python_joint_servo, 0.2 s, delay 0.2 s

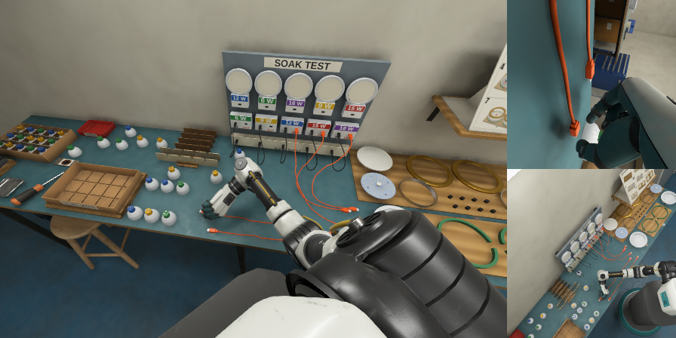R joints 15 14 79 77 -91 -153, 468 -130 26, 60 58 -56, -70 72 0, 13, tips 15 27 124, 15 66 126, 6 44 74, -10 40 66, -22 39 60. Torso joints 438. Base. Head -36 50. Camera 55 -49 717, 52 -38 -77, -59 -81 0
arm.servo_j([0.264, 0.244, 1.384, 1.344, -1.589, -2.677])
arm.gripper.move(0.013)
arm.move_thumb(0.015, 0.027, 0.124)
arm.move_index(0.015, 0.066, 0.126)
arm.move_middle(0.006, 0.044, 0.074)
arm.move_ring(-0.010, 0.040, 0.066)
arm.move_little(-0.022, 0.039, 0.060)
torso.move(0.438)
base.move(0.000, 0.000, 0.000)
head.move(-0.629, 0.868)

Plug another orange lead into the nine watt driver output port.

arm.servo_j([0.278, 0.231, 1.308, 1.328, -1.575, -2.737])
arm.move_little(-0.021, 0.039, 0.060)
